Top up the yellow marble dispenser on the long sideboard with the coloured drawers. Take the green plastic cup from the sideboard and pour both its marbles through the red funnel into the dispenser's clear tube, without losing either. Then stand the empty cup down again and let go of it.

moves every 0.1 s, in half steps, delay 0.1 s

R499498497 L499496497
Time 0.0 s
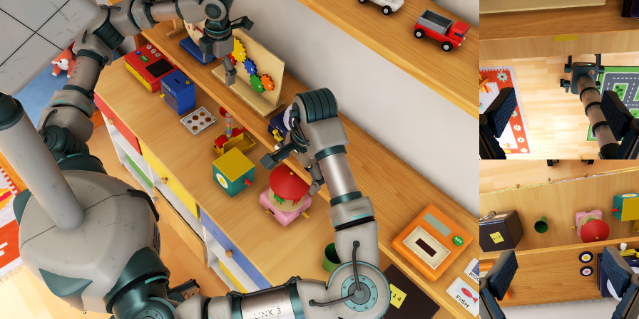C556 R540696373500600500443500582096e553668299 L492700458500600500558499419096e418673467

B499501504
B497502514
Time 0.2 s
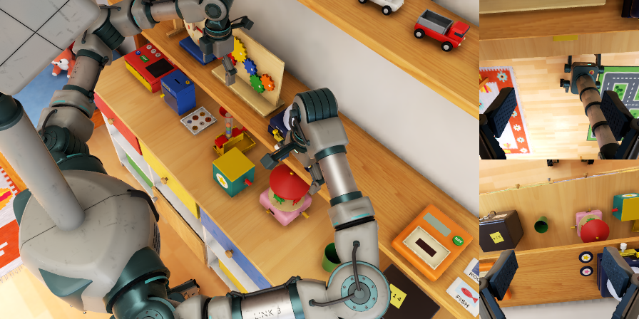C556 R540696374500600500443500582096e553668299 L492700458500600499558499419096e418673467

B493504528
B490506541
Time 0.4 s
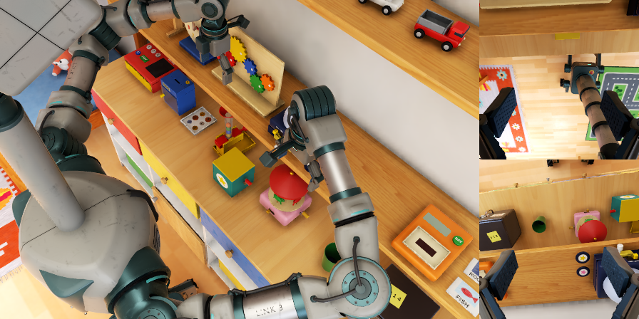C556 R539696376500600500440500580096e553668302 L488700459500600500561500421096e415673466

R488494499 B487508551
L489498502 B485509561
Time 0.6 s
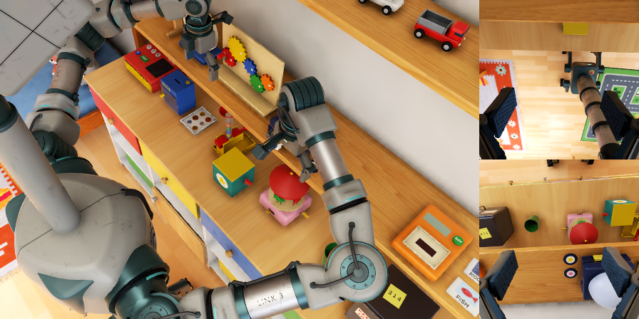C556 R533696383500600500435500576096e552668309 L477700462500600500566500425096e404673465

B483510568
B482510572
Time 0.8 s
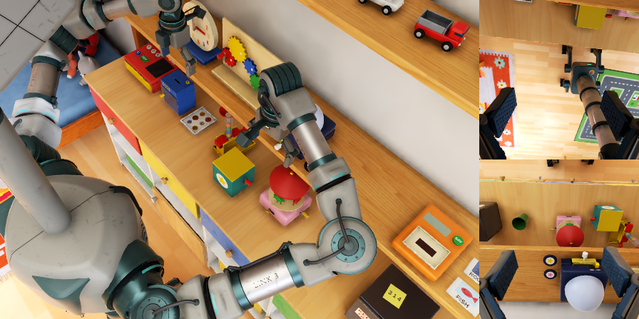C556 R523696392500600500428500569096e550668319 L459700466500600500573500432096e388673461

B482510572
B482509571
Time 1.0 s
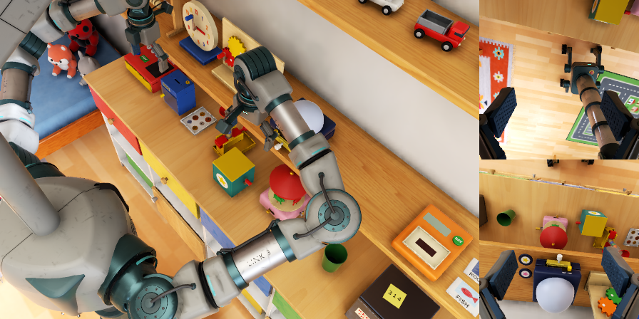C556 R510696402501600500420501561096e547668332 L439700468501600500580499440096e370673455

B483509566
B486508558
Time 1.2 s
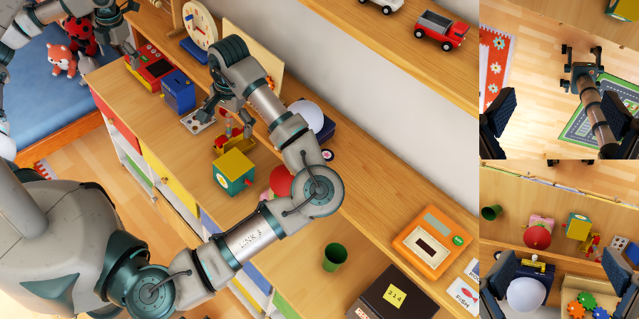C556 R498696409501600499414501552096e542668344 L420700467501600500586499449096e352673447

B489507548
B491505537
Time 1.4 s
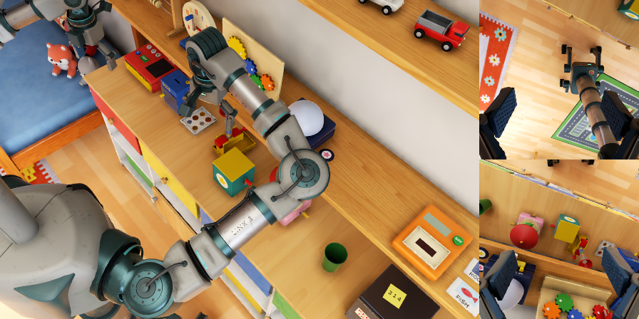C556 R488696414501600500410501544096e537668353 L405700465501600500590499457096e339673439

B494504523
B498502510
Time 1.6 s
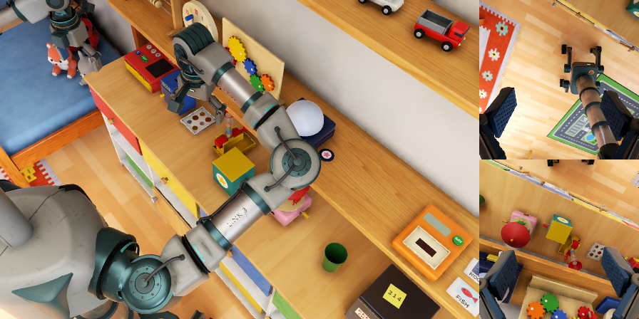C556 R482696416501600500408501540096e533668359 L397700463501600500592499461096e331673433

hold
hold
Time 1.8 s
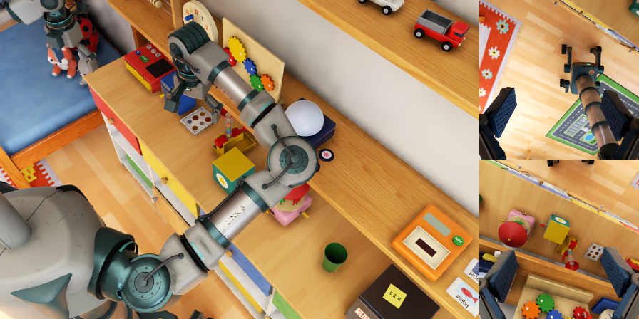C556 R481696417501600500408501539096e532668361 L395700463501600500593499462096e328673431

hold
hold
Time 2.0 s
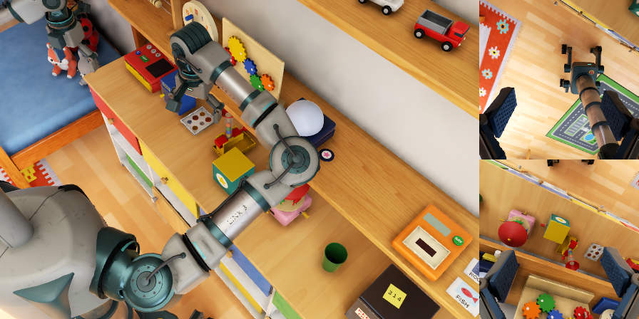C556 R482696417500600500408500539096e532668361 L396700463500600500593499462096e329673431

hold
hold
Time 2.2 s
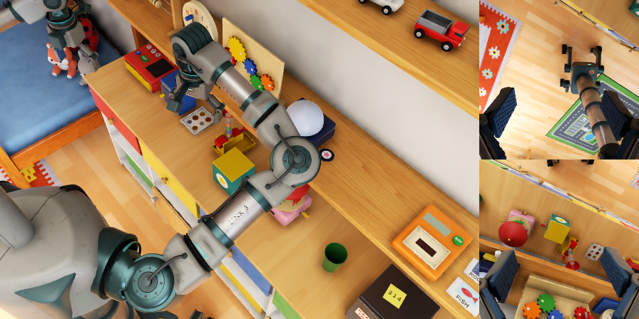C556 R482696417500600500408500539096e532668361 L396700463500600500593500462096e328673431

hold
hold
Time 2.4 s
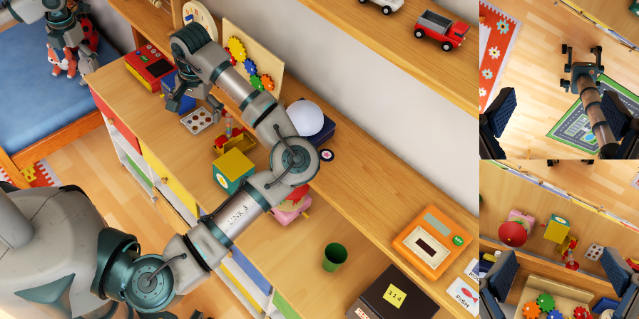C556 R481696417501600500408501539096e532668361 L396700463501600500593499462096e328673431

hold
R507508493501506506500e511502488
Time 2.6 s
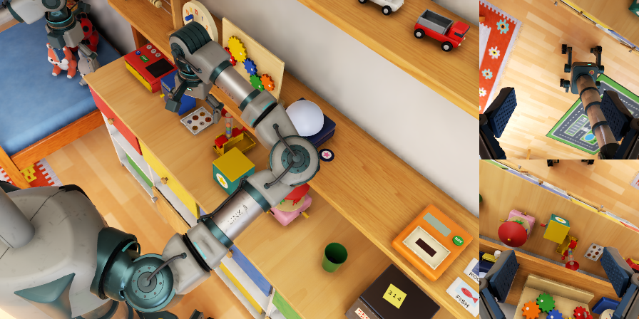C556 R481696417501600500408501539096e532668361 L396700463501600500593499462096e328673431

R516522491504512512500e524504471
R523534487505518518500e537520459
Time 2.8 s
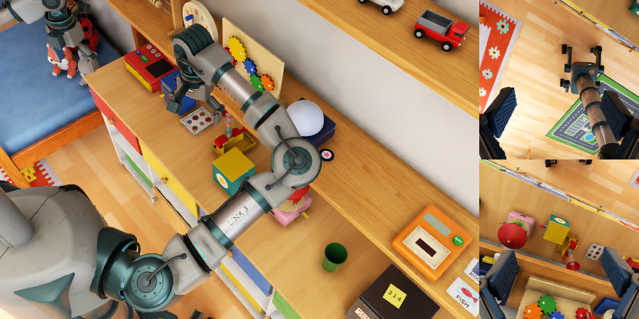C556 R482698417498600501409498542096e533668360 L396700463501600500593499462096e328673431

R531544482506526523500e545540451
R540558476507534529500e553556434
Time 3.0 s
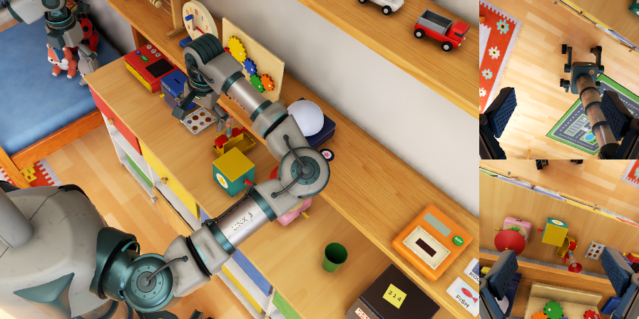C556 R485702415491600503413490549096e537669355 L396700463501600500593499462096e328673431

R547566473507540533500e555574424
R549570470506546535500
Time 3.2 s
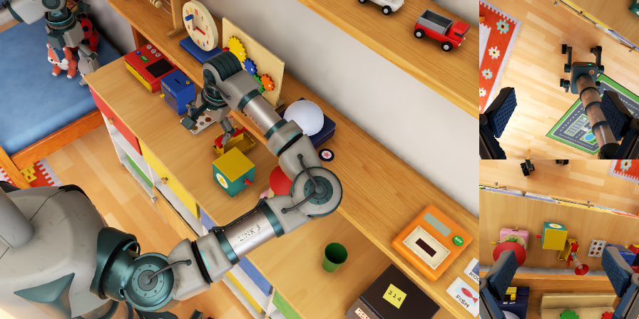C556 R489709413480598508423480560096e543675348 L396700463501600500593499462096e328673431

R548574467506548535500
R549572466507550533500
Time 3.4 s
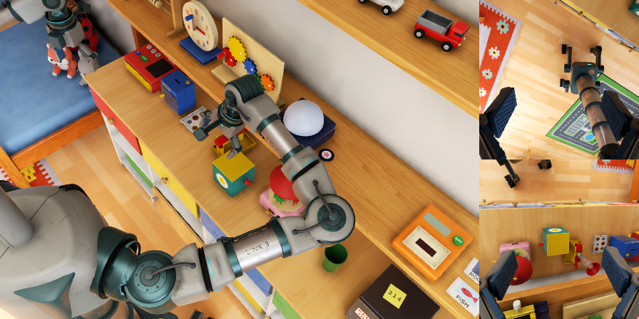C556 R495718410469594514438469572096e549684338 L396700463501600500593499462096e328673431

R550570464507552533500
R549568463505552532500
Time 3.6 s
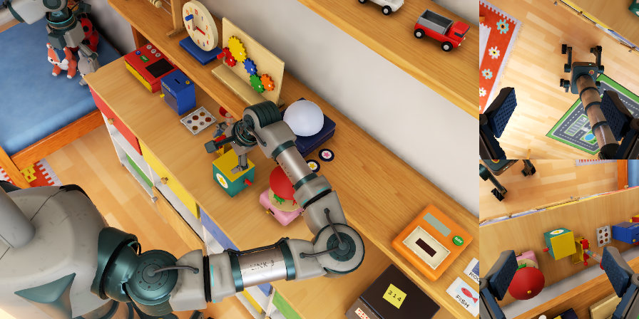C556 R500726406462589524458460581096e553690325 L396700463500600500593499462096e328673431

R549568466504554529500
R549570466506554528500
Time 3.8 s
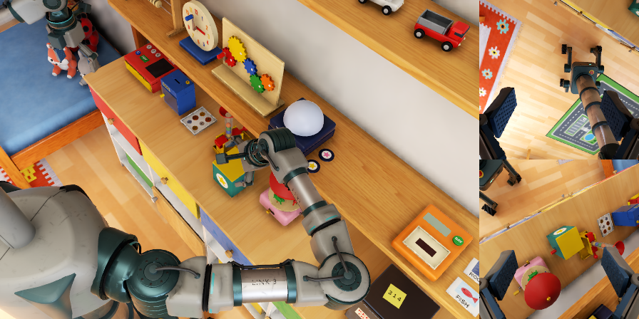C556 R504732403457585531474456586096e554694312 L396700463500600500593499462096e328673431

R550570464506554528500
R550570464506556528500
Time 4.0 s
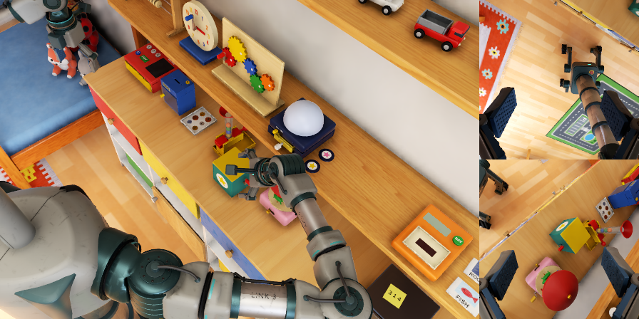C556 R510740400456580542498453588096e553696300 L396700463500600500593499462096e328673431

R550570464507556526500
R550570461508556524500
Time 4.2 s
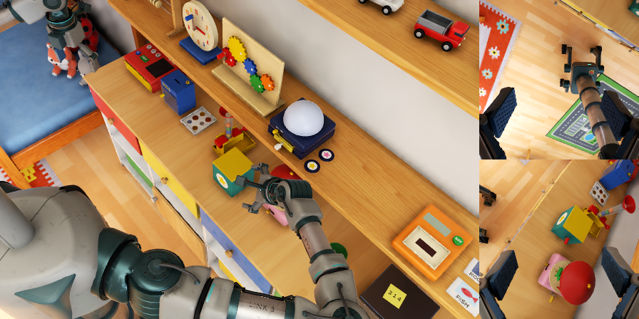C556 R516748396458574552521452585096e552696289 L396700463500600500593499462096e328673431

R551570459507556522500
R550568457507556522500
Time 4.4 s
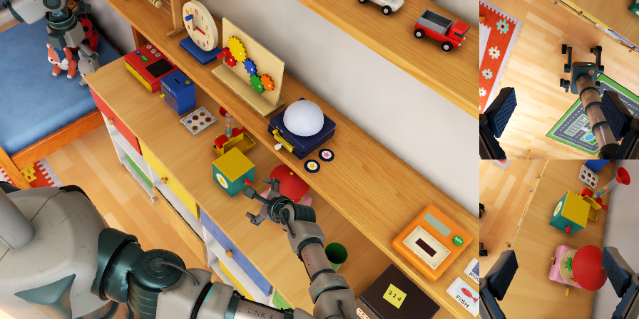C556 R523759390465567565549453574096e549695282 L396700463500600500593500462096e328673431

R549566456509554523500
R545558461509548518500
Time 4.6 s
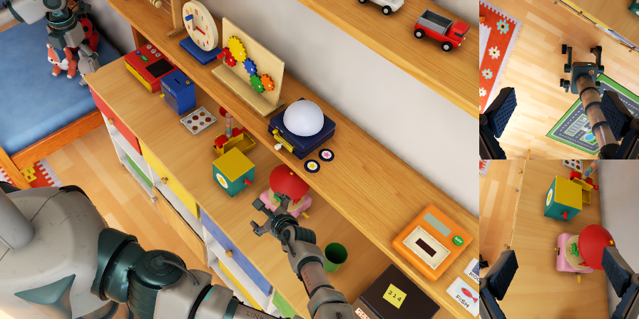C556 R529766386474563574567457560096e548693277 L396700463500600500593500462096e328673431

R539546466510540514500
R538542465508538513500
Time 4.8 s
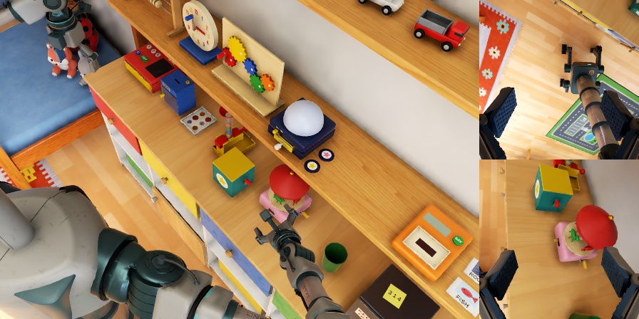C556 R533773382483558579579459546096e547693275 L396700463500600500593500462096e328673431

R548550457509544516500
R559560451512552518500
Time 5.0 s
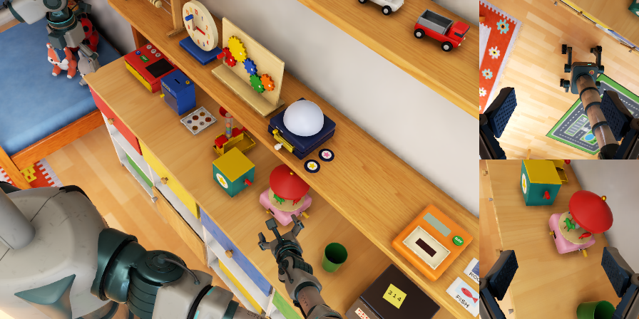C556 R538778378492555583587463532096e547693274 L396700463500600500593500462096e328673431

R564566447515556517500
R568568449517556518500
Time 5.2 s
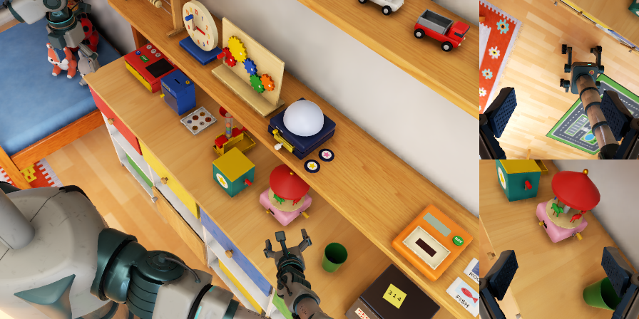C556 R545785372506550586594468512096e547695275 L396700463500600500593500462096e328673431

R570570453519556518500
R572570457521556516500e507564543
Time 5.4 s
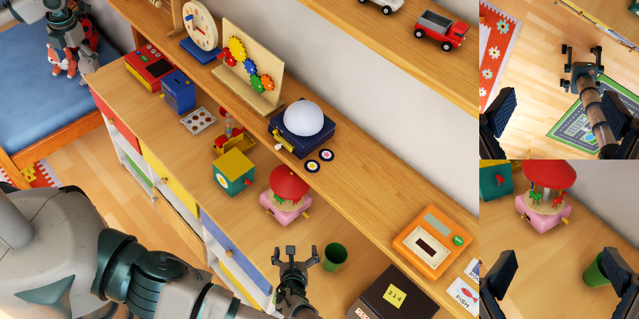C556 R552793367520545587596476490096e548698278 L396700463500600500593500462096e328673431

R569568462521552516500
R563564467522548514500
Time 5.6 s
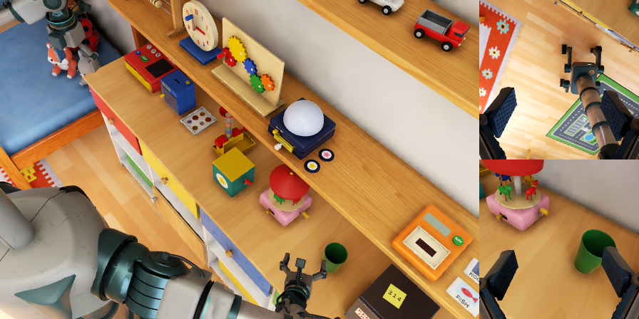C556 R561801362535540585594484469096e549704283 L396700463500600500593500462096e328673431

R553554475519542511500
R542544480516534508500
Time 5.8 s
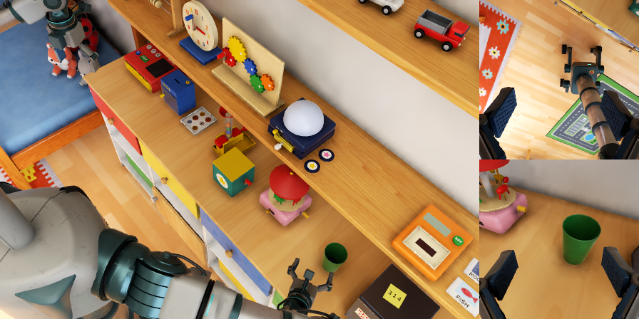C556 R567808359547535581588492453096e549712287 L397700463500600500593500462096e328673431

R530530487513524506500
R519520493508516503500
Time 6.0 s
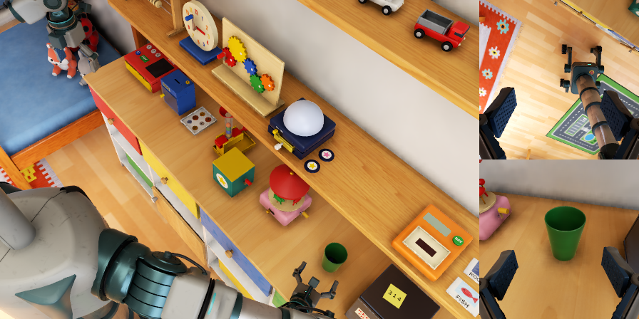C556 R572812357554532578582498444096e548718290 L397700463500600500593500462096e328673431

R507510497503510502500
hold
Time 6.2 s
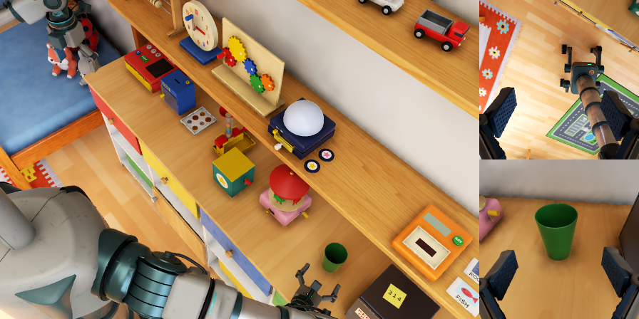C556 R574814356557531576580500440096e548721292 L397700463500600500593500462096e328673431

hold
hold
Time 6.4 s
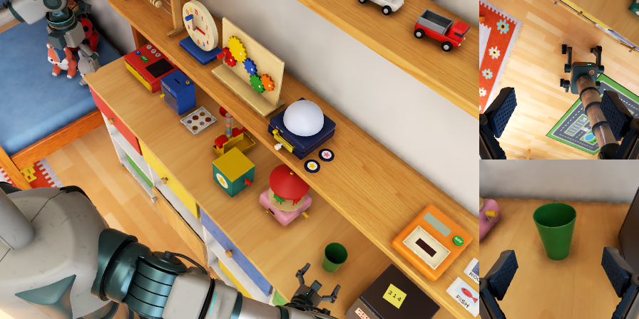C556 R574814356558531575579500439096e547721292 L396700463500600500593500462096e328673431

hold
R498494499
R497494501
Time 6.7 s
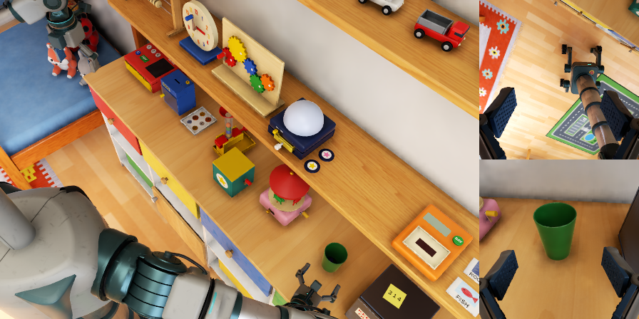C556 R574814356558531575579500439096e547721292 L396700463500600500593500462096e328673431

R497494501
hold
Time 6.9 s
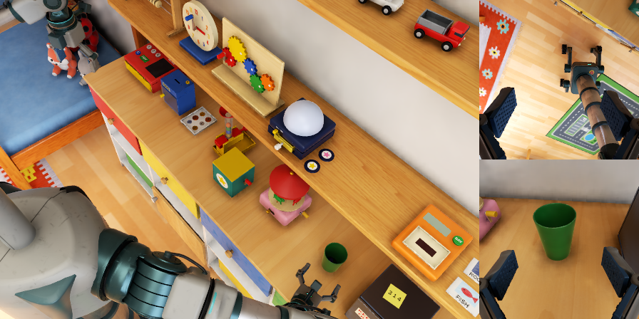C556 R574814356558531575579500439096e547721292 L396700463500600500593500462096e328673431

hold
hold
R503504507
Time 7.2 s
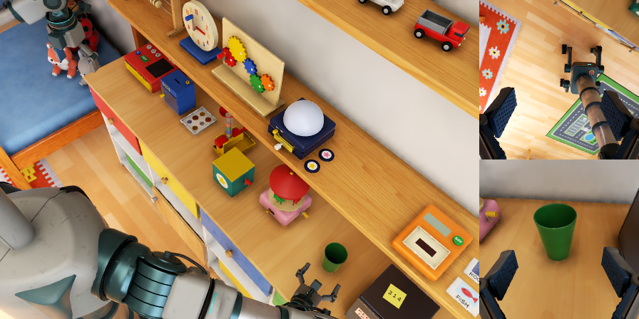C556 R574814356558531575579500439096e547721292 L396700463500600500593500462096e328673431

R509512518
R517520528
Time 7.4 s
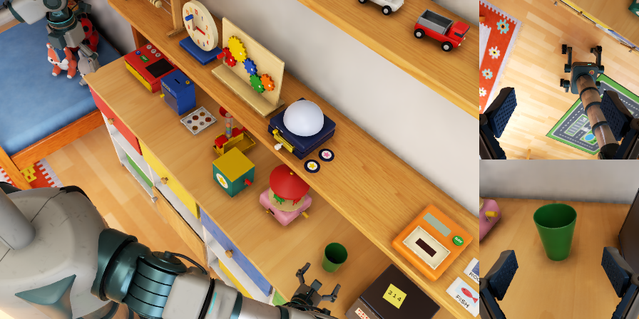C556 R574815357558531575579500439096e547722292 L396700463500600500593500462096e328673431

R523528537
R529532546
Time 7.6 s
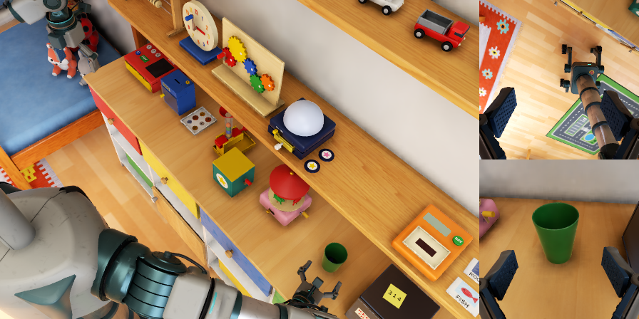C556 R576817360558531575579500439096e547724295 L396700463500600500593500462096e328673431

R532534550
R529532546
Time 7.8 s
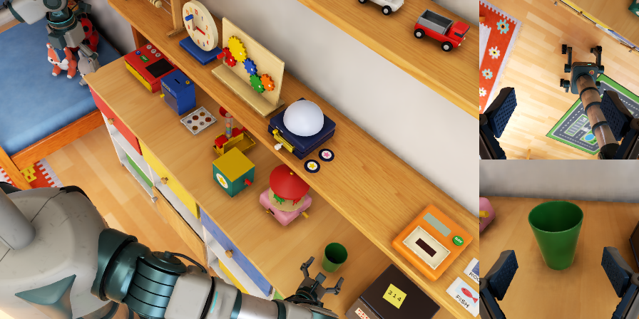C556 R580821365558531575579500439096e546729299 L396700463500600500593500462096e328673431

R526526541
R521518533
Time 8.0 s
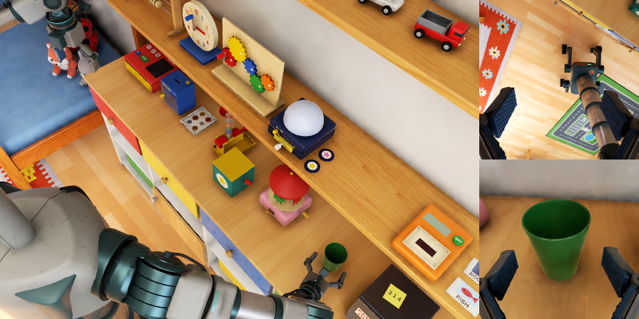C556 R584825371558531576579500439096e544734303 L397700463500600500593500462096e328673431

R517512525500500500490
R511506517
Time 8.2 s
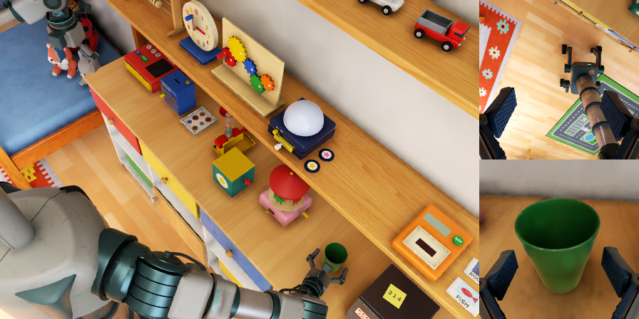C556 R586828375558531575579500439096e542737307 L397700463500600500593500462096e328673431

R508502510500502500460
R504498505498502499460
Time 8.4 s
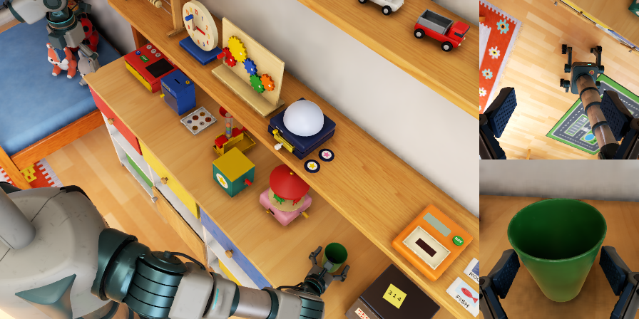C556 R588829377558531576579500439086e541739309 L396700463500600500593500462096e328673431

R499496502498500499460
R498496499500500500490
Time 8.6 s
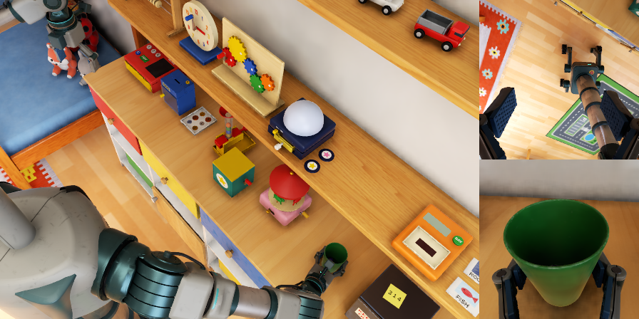C556 R589830378558531575579500439065e541739310 L396700463500600500593500462096e328673431

R498496499500500500490
R497496501500500500490
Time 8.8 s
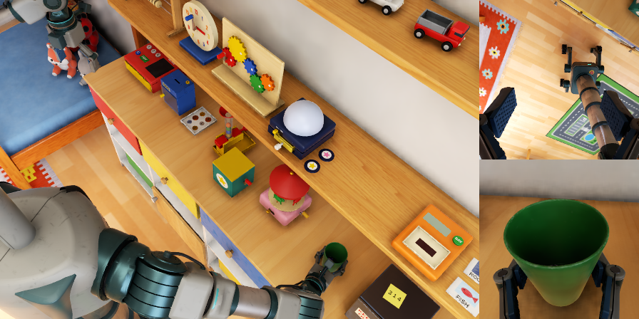C556 R589830378558531575579500439064e541739310 L396700463500600500593500462096e328673431

hold
hold
hold
